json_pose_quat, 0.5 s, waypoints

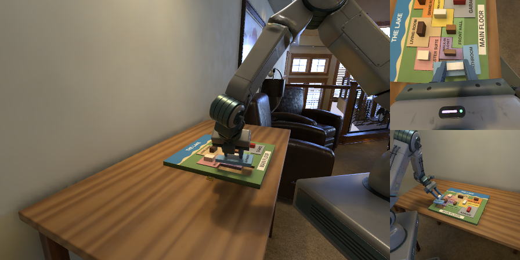R 335 336 81, 55 -34 -76, -52 -86 1, 39. Camera -272 588 347, 94 -18 -27, -19 -98 1
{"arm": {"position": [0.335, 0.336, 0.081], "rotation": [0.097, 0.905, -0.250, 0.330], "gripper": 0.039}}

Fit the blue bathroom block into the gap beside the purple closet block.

{"arm": {"position": [0.346, 0.325, 0.058], "rotation": [0.114, 0.891, -0.296, 0.325], "gripper": 0.028}}
